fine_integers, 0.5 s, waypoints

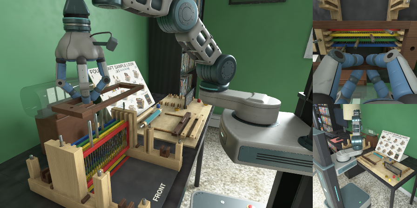R 559 283 246, -1 0 -100, 81 59 -1, 14, tips 0 -17 155, 17 0 156, 0 16 155, -16 0 156. Base. Camera 268 679 388, 23 -92 -33, -97 -25 2
55915,28263,24567,-14284,-27936,66,1429,0,-1680,15486,1665,0,15592,0,1649,15546,-1639,0,15551,0,0,0

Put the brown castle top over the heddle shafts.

56801,31706,21908,-14288,-28006,-3,0,0,1026,13584,-2606,0,11842,0,-2491,11832,2572,0,11830,-1,1,-4
